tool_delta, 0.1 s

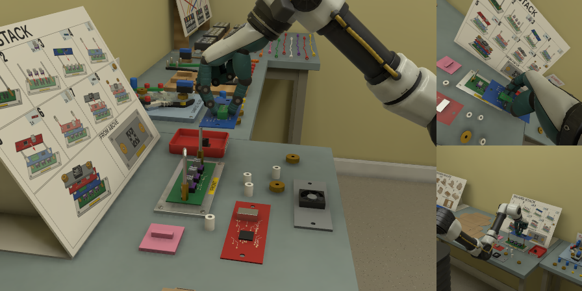R 16 237 710, 0 100 0, -99 0 16, 11, tips 15 33 124, 24 59 126, 7 59 125, -10 42 56, -22 41 51. Base. Camera 372, 1 40 92, 100 -3 0

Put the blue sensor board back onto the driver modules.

R539526502500499499489t502518494i498491497m499493497r500500500l500500500 B500500500
